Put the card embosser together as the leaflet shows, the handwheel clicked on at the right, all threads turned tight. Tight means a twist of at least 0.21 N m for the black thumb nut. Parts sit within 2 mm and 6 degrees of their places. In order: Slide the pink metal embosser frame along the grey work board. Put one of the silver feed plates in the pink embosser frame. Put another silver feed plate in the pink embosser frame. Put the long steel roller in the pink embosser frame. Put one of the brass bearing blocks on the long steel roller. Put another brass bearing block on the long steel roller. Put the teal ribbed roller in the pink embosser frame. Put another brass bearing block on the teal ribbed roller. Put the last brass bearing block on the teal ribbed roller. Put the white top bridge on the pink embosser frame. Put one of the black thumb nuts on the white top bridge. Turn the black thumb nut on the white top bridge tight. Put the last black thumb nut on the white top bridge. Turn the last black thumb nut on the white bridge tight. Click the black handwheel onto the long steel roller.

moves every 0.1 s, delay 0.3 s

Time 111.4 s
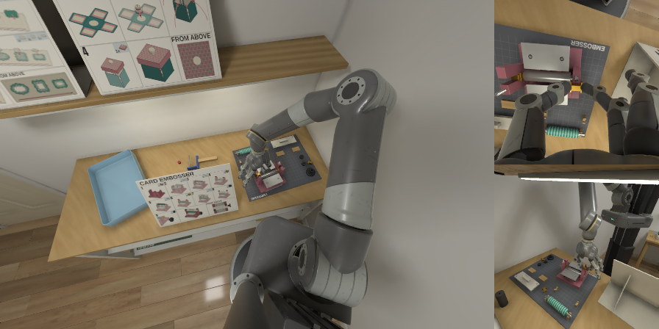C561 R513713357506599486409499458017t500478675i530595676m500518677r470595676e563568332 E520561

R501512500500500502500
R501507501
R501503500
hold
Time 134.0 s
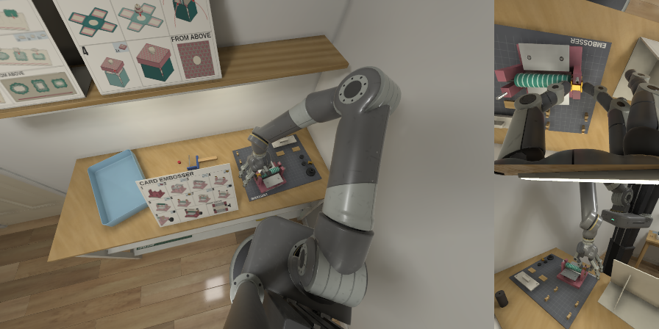C561 R514713357504600491408500461021t500477675i530594676m500521678r470594676e563566331 E520561

R500495500t500497501i500517490r500521488e504499499
R500491500i500516489r500515490
R500489499i500514490r500512491
R500490499i500511492r500509493
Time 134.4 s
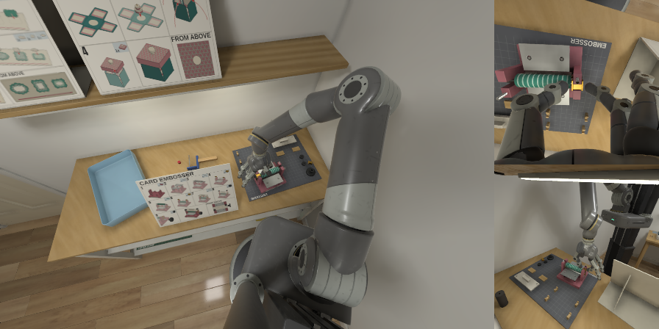C561 R514713357504600491408500461031t500472675i530605671m500526677r470604671e563566331 E520561

R500494500
R500498500i500502498
hold
Ri500502498
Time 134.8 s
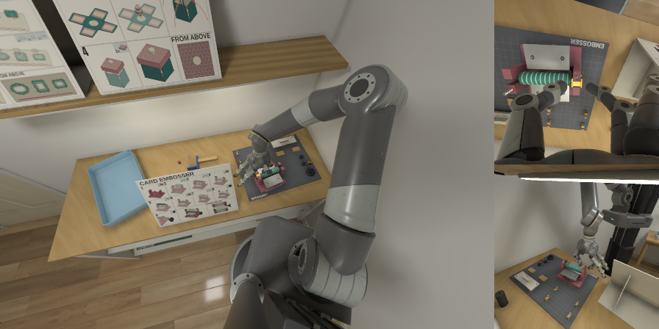C561 R514709357503600491408500461034t500470676i530623659m500527678r470622660e565564329 E520561

R502499501500502500500i500503497
R510497506500510500500
R519495513501519500500
R530492522501530500500
